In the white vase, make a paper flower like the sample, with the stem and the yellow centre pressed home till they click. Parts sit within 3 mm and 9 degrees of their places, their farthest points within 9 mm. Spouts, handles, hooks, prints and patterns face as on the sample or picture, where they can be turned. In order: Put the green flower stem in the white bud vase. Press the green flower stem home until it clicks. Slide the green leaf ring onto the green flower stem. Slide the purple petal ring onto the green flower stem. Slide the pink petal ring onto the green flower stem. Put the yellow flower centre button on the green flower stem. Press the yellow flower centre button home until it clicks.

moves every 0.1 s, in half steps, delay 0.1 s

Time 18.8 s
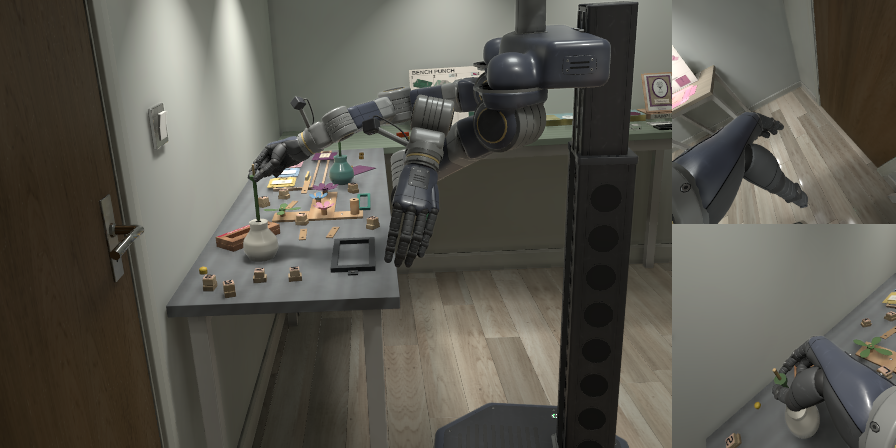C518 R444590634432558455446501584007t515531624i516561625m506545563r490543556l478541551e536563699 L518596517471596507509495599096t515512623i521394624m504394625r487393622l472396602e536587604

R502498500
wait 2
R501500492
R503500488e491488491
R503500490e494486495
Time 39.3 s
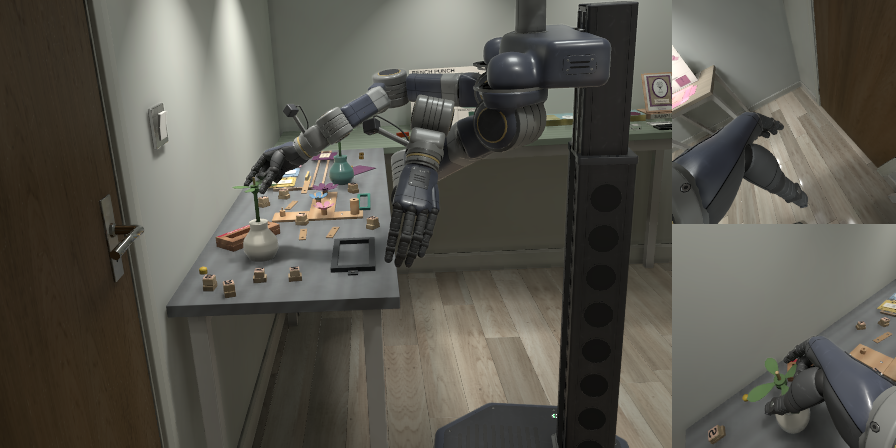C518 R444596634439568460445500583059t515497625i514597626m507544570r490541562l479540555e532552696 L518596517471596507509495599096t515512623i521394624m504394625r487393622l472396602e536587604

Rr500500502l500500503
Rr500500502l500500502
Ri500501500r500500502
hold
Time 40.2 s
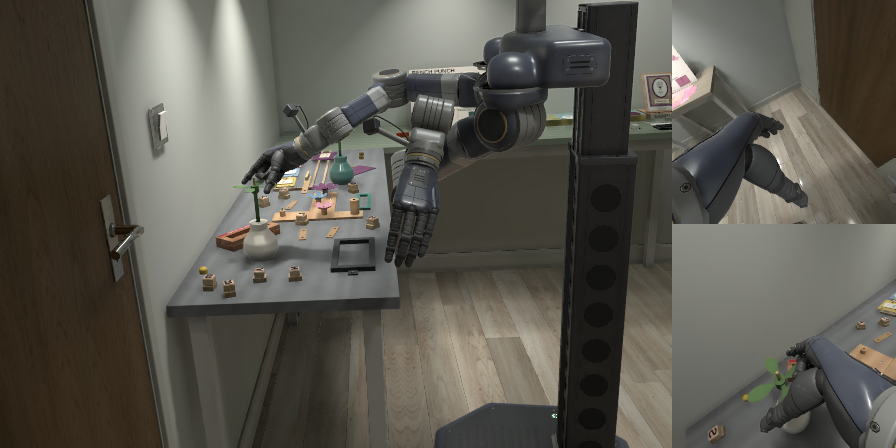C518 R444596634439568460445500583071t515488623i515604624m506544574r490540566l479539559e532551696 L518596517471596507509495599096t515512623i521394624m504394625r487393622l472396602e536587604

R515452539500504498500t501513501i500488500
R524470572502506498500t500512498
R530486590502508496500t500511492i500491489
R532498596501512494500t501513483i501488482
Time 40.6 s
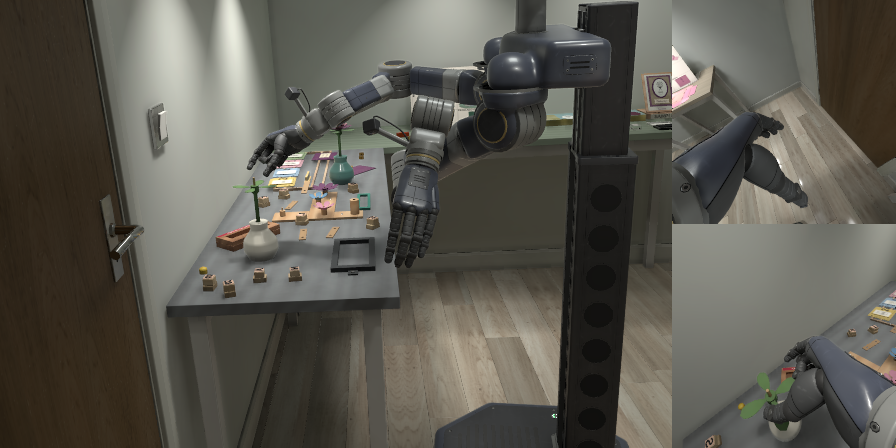C518 R448587645438569463448500585048t515504623i515590625m506544574r490540566l479539559e540546705 L518596517471596507509495599096t515512623i521394624m504394625r487393622l472396602e536587604

R532506596501514494500t501510485i501489484
R532510594501514494500t500511490i501491492
R532514594501516492500t500511496i501490498
R530514596503518492500t501510499i501489500
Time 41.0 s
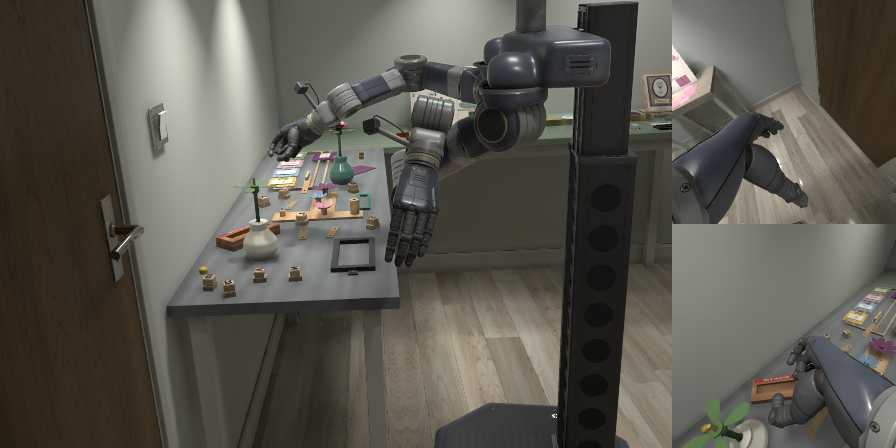C518 R455589667438573470457502590026t516518607i516574608m506544574r490540566l479539559e552545715 L518596517471596507509495599096t515512623i521394624m504394625r487393622l472396602e536587604

R530516594503520492500t501508500i500495500
R532518592501520492500t500502500i500499500
R532520592501520490500t500499499i501496498m500500499r500500499
R532522592503520490500t500498500i500498500m501500500r500500501e534508517
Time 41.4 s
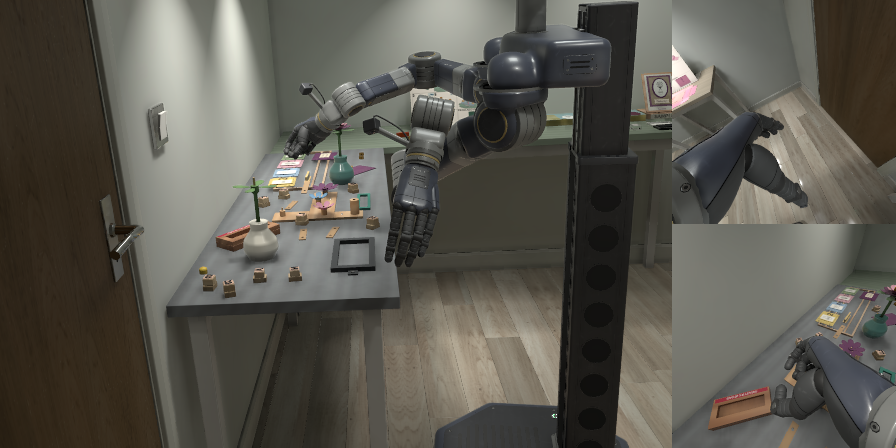C518 R461593688440577480471503596014t517527607i517568608m506544574r490540566l479539559e562544721 L518596517471596507509495599096t515512623i521394624m504394625r487393622l472396602e536587604

R530522592503520492500t501502500
R530524592503520492500t500504499i500497499r500501500
R530524590503520492500t501510497i502491496m500500497r500500497l500500498
R532526588503520492500t500501500i500498500m499500500r500500499l500499500
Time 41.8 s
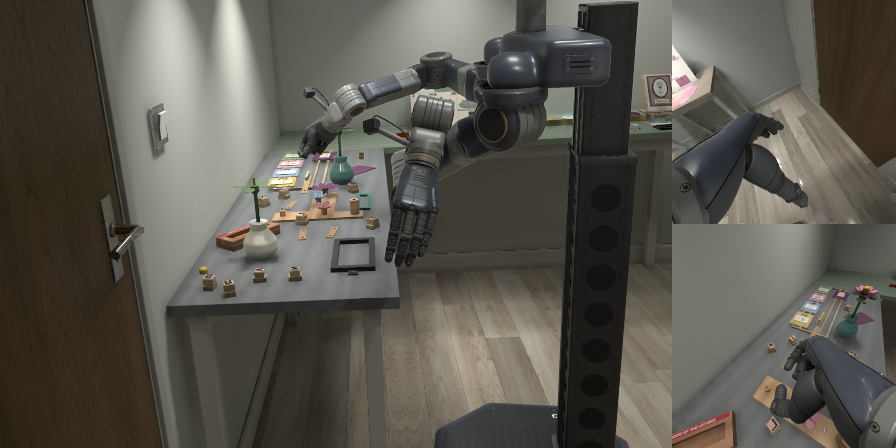C518 R468599710443582490487502599010t517528606i518564607m507544574r490540566l479539559e569545725 L518596517471596507509496599096t515512623i521394624m504394625r487393622l472396602e536587604

R532530590503518492500i499503502r500500501
R532530590501516492500
R532534588501516494500m500500501
R531536586501514494500i500501500
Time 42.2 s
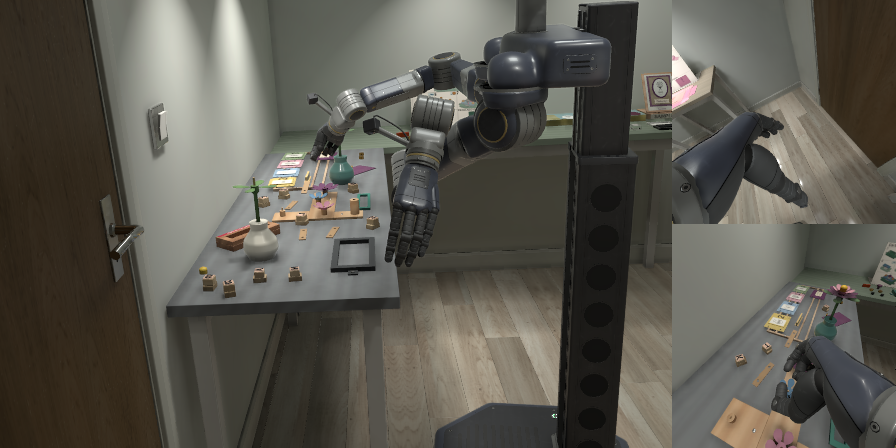C518 R475606731447585499500501600010t517529606i517565608m506544574r490540566l478538559e576547727 L518596517471596507509496599096t515512623i521394624m504394625r487393622l472396602e536587604

R531538584501512494500
R531542582502508496500
R530548574502504498500
R529552562502502500500
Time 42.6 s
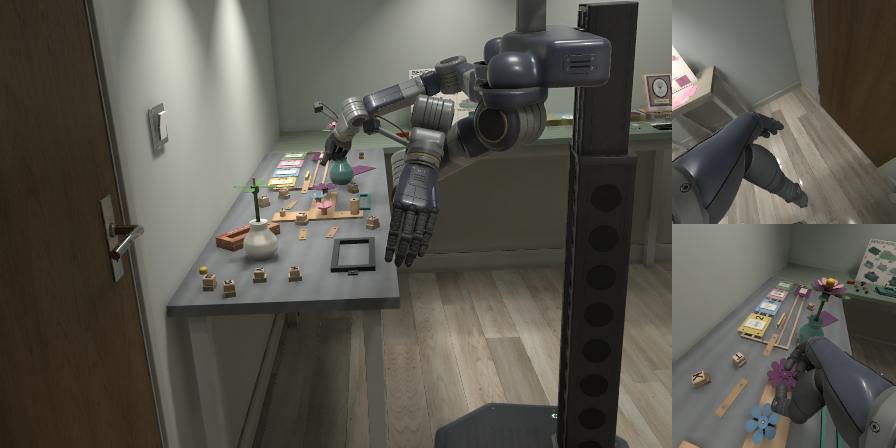C518 R482616750451587503508500600011t517528606i518565608m506544574r490540566l478538559e581552728 L518596517471596507509496599096t515512623i521394624m504394625r487393622l472396602e536587604

R524550540
R516542519
R508524505
hold
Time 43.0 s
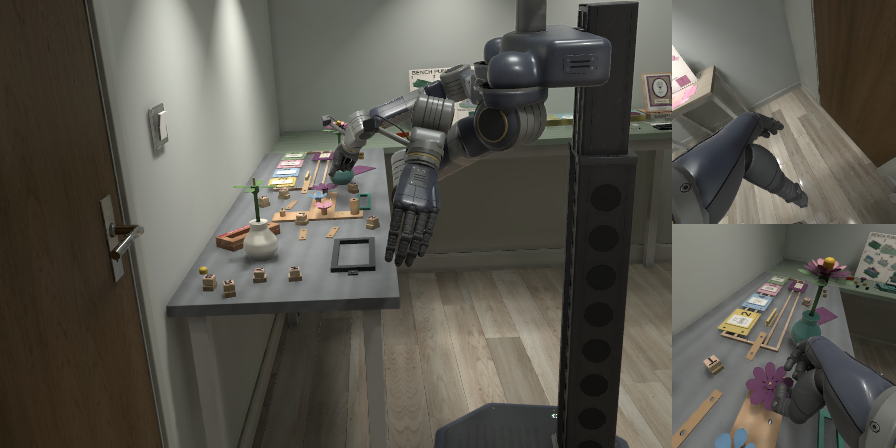C518 R486627758451587504508500600011t517528606i518565608m506544574r490540566l478538559e583557728 L518595517471596507509496599096t515512623i521394624m504394625r487393622l472396602e536587604

hold
hold
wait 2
R500496496
hold
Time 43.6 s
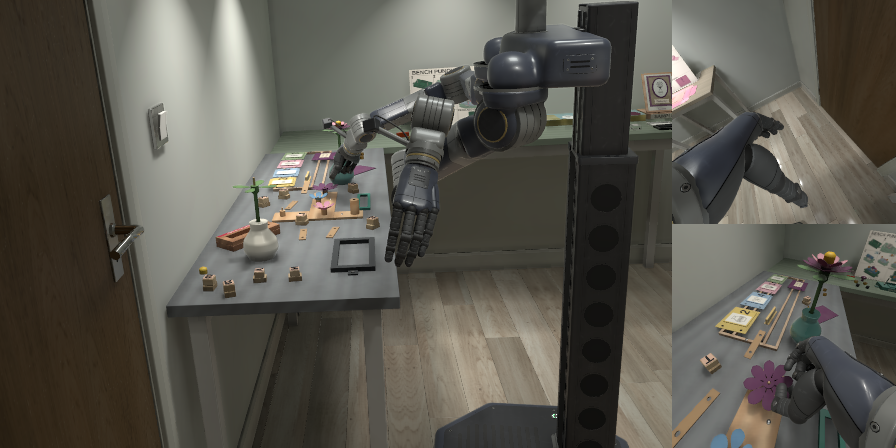C518 R486627758451587504508500600011t517528606i518565608m506544574r490540566l478538559e583557728 L518595517471596507509496599096t515512623i521394624m504394625r487393622l472396602e536587604

hold
hold
R488508499
R474518500
R474526500
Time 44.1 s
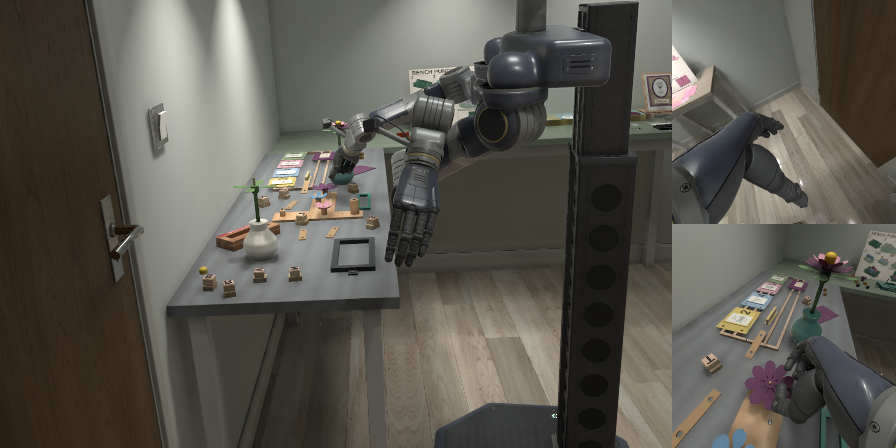C518 R484628758451587504508500600011t517528606i518565608m506544574r490540566l478538559e579559727 L518595517471596507509496599096t515512623i521394624m504394625r487393622l472396602e536587604

R482526500
R490526499
R496522498
R500518496
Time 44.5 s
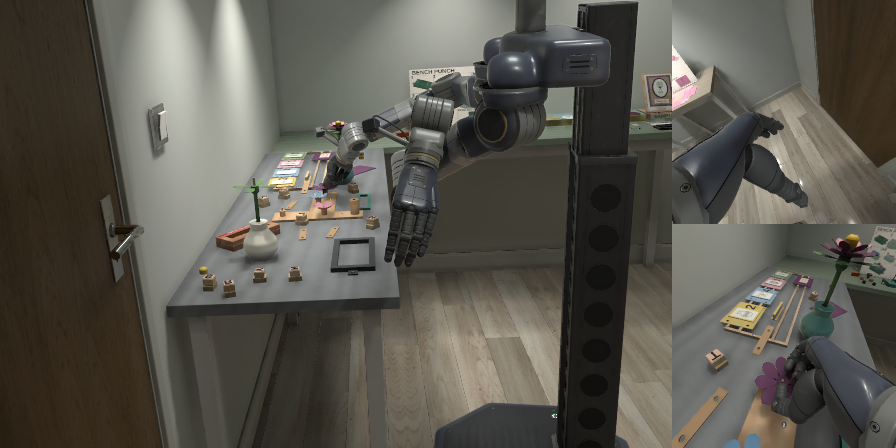C518 R480634758451587504508500600011t517528606i518565608m506544574r490540566l478538559e576562726 L518596517471596507509496599096t515512623i521394624m504394625r487393622l472396602e536587604

R500514498
hold
hold
R502504498
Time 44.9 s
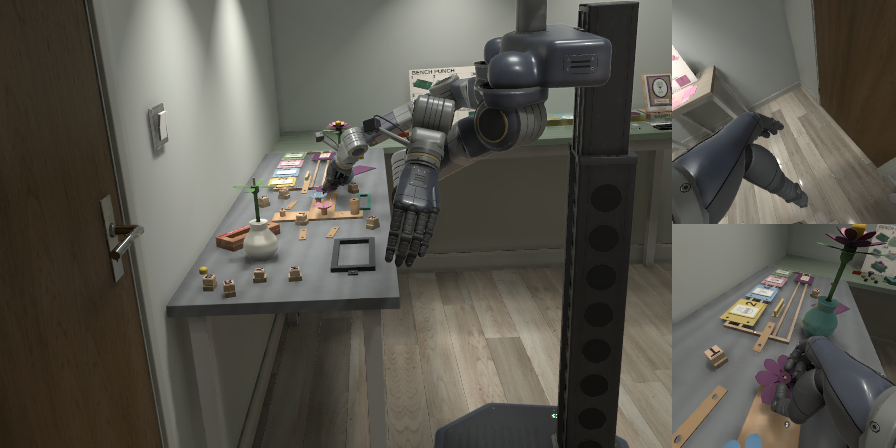C518 R479636758451587505508499600011t518529606i518565607m506544574r490540566l478538559e575563726 L518596517471596507509495599096t515512623i521394624m504394625r487393622l472396602e536587604

hold
hold
R502502498t500504501i500496501
R502500498
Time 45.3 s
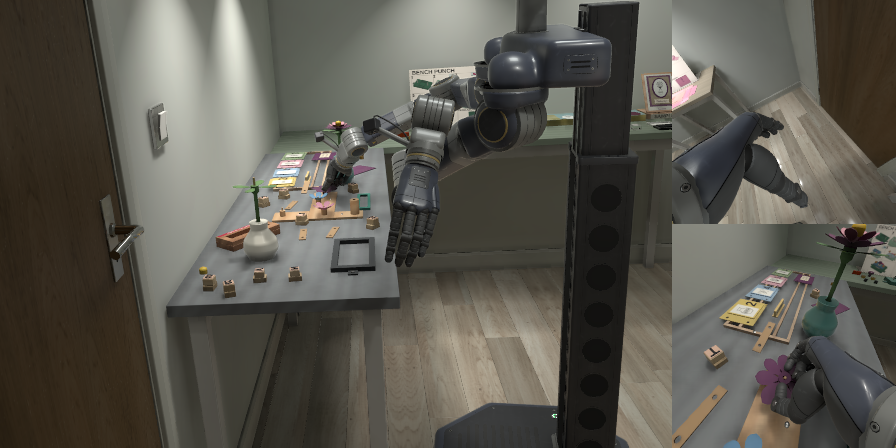C518 R479636758451587505508499600010t518529606i518564608m506544574r490540566l478538559e575563726 L518596517471596507509496599096t515512623i521394624m504394625r487393622l472396602e536587604

Ri500495500
R504500496t499503500i500494500
Ri501495500
R502500498t499499499i500498499
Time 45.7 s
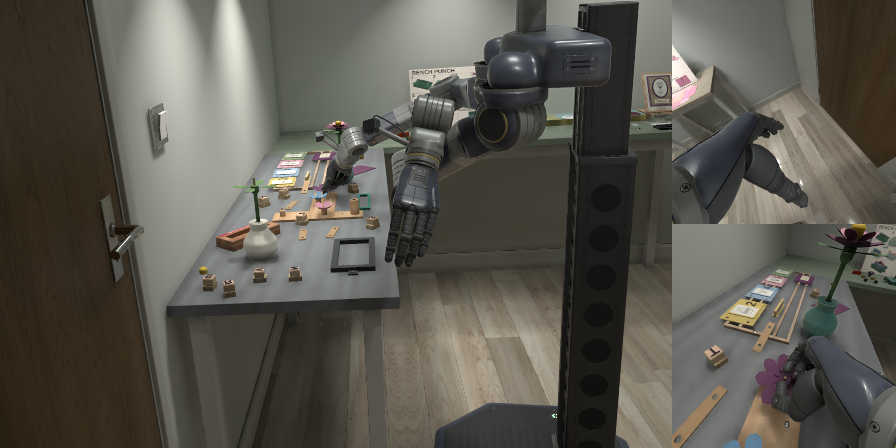C518 R480636758451587504508500600005t518532607i518560609m506543574r490540566l478538559e575563726 L518595517471596507509496599096t515512623i521394624m504394625r487393622l472396602e536587604

R502498498t500503497i501496497m500500498r500500498l501501499
R502482496t500507495i501493495m500500497r500500497l501501497
R499462494t501509496i502491495m500500497
R496440480500498500500t500505497i501493496m500500497r500500497l501500497
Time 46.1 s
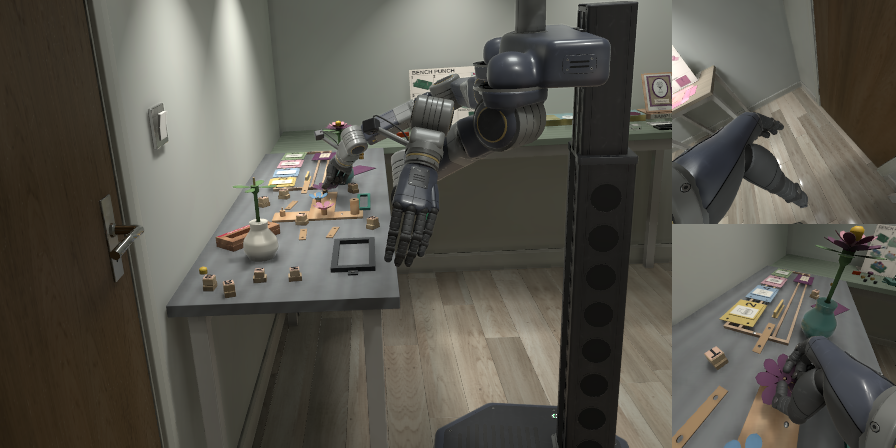C518 R479633758451587504508500600005t518532606i518561608m506544571r490540564l479539557e576561726 L518595518471596507509496599096t515512623i521394624m504394625r487393622l472396602e536587604

R493430462500496500500t500502499i501496498m500500497r500500497e502470504
R485430443500492500500m500500497l500500498
R480434425500488500500t500503498i501495497m500500497r500500497l500500498
R476438414500486500500m500500497l500500498
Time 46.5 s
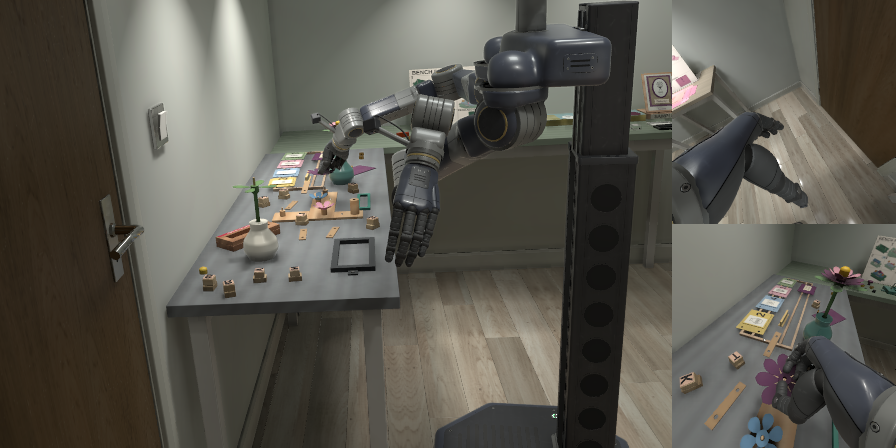C518 R476618746451587501502500600005t518532607i518561608m506544568r490540561l479539554e576553727 L518596517471596507509496599096t515512623i521394624m504394625r487393622l472396602e537587604

R476444410500484500500m500500497r500500497l500501498
R474450408500482500500t500504498i501494497m500500497
R474454406500482500500t500503498i501495497r499501498l500501499
R474456406500482500500t500502498m500501498l500501499
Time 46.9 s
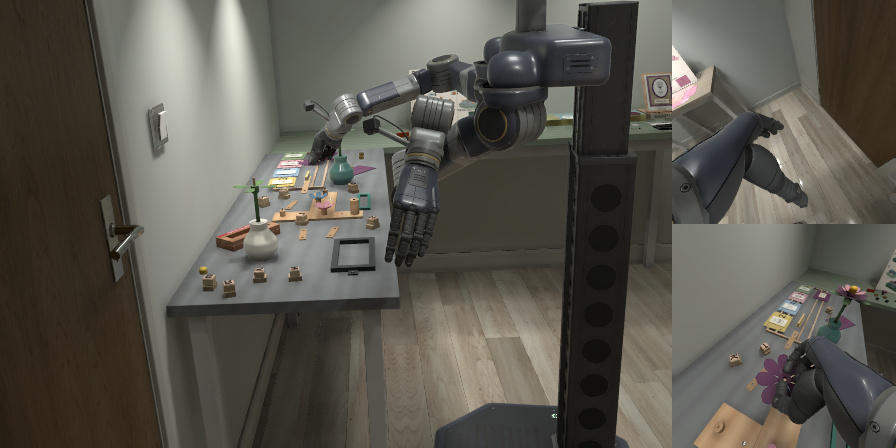C518 R470607726451587495490500599005t518532607i518561608m506544564r490540558l479540552e571547725 L518596517471596507509496599096t515512623i521394624m504394625r487393622l472396602e537587604

R474458406500480500500m500501499
R472460404500478500500i501496498r500502499
R471462402500478500500
R473466402500480500500
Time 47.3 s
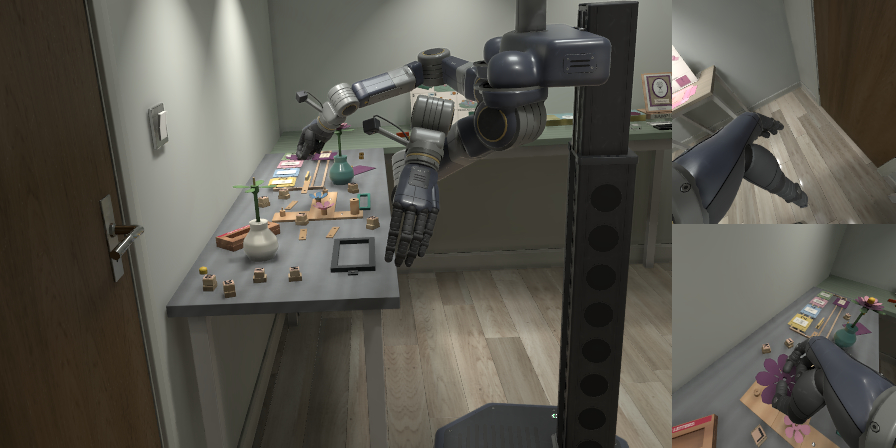C518 R464598704452587488474500597006t518532606i518561608m506545563r490542557l478541551e563542722 L518595517471596507509496599096t515512623i521394624m504394625r487393622l472396602e537587604

R473466402500480500500
R471468402498478502500
R471470402498480502500e455496470
R473472400500482500500e449496462
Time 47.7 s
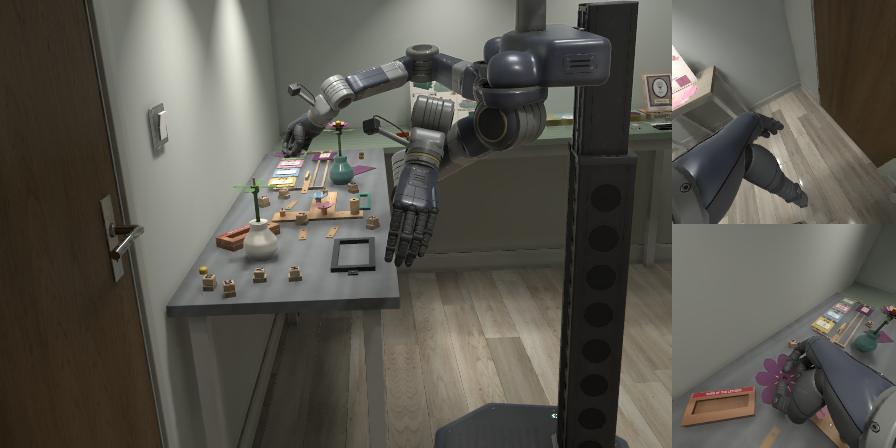C518 R457591682454587480459500591006t518532606i518561608m506545563r490543557l478541551e553539715 L518596517471596507509496599096t515512623i521394624m504394625r487393622l472396602e536587604

R471472400500482500500e446492456
R471474400500484500500e446494453
R473478400500486500500
R473482398500488500500
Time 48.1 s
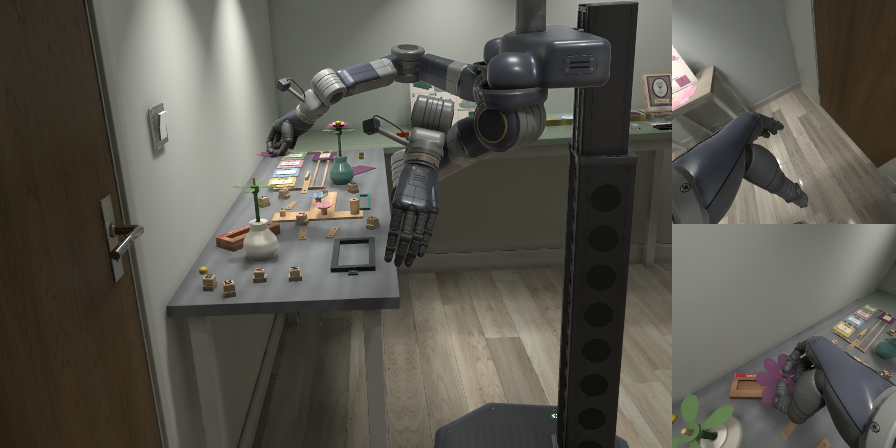C518 R451586660458587475448500586006t518532606i518561608m506545563r490543557l478541551e542538705 L518596517471596507509496599096t515512623i521394624m504394625r487393622l472396602e536587604

R471484398500490502500
R473490402500494502500
R476498412
R482512431
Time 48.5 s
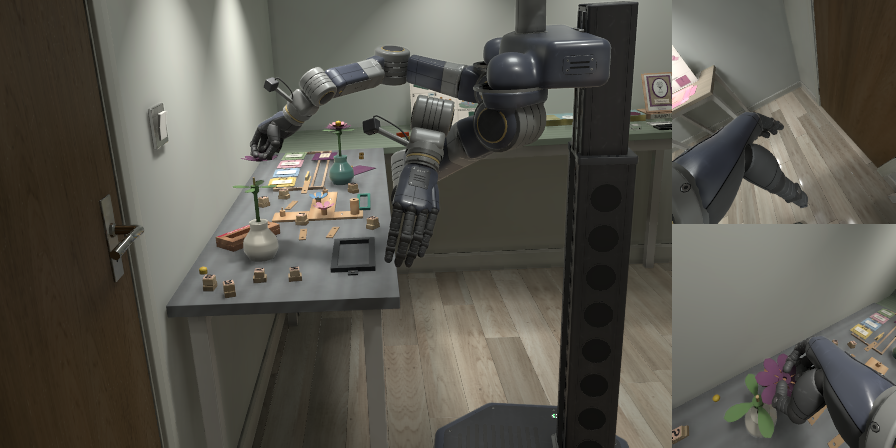C518 R444584638459587473444500583006t518532606i518561608m506545563r490543557l478541551e531537690 L518596517471596507509496599096t515512623i521394624m504394625r487393622l472396602e536587604

R490522453
R496516476500500500500
hold
hold
